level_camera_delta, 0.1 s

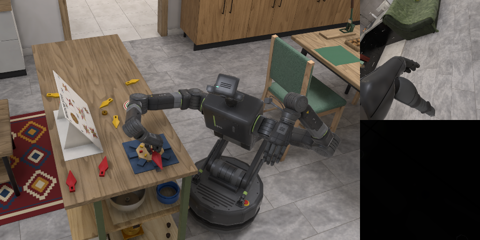R -63 1256 1284, 0 100 0, 93 0 37, 8, tips 15 32 124, 16 64 125, 7 45 63, -10 42 57, -22 41 52. L 422 1021 1067, 0 100 0, 54 0 84, 96, tips 15 12 123, 21 -106 124, 4 -106 125, -13 -107 122, -28 -104 102. Base. Camera 2103, 3 63 77, 100 -5 0

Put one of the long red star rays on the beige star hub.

R500511500500499500492t504531486i506467484m500500500r500501499l500500499 L499500500500500500500t500500500i500500500m500500500 B500500500
